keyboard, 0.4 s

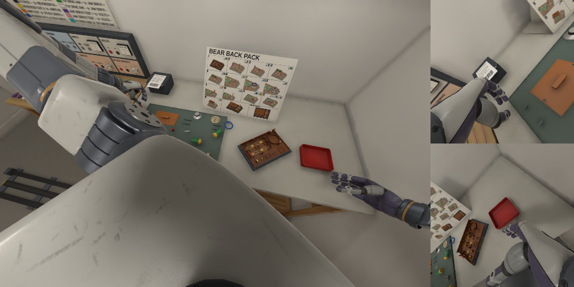R 417 487 127, -83 41 38, 56 61 57, 96, tips 15 -12 123, 21 106 124, 4 106 125, -13 107 122, -28 104 102. L -400 561 587, -1 100 0, -49 -1 -87, 18, tips 15 -30 124, 24 -63 125, 6 -64 125, -10 -41 66, -21 -39 59. Base. Head 47 60. Camera 633, 0 87 49, 100 0 0

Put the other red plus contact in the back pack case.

L> a30 w16 e8
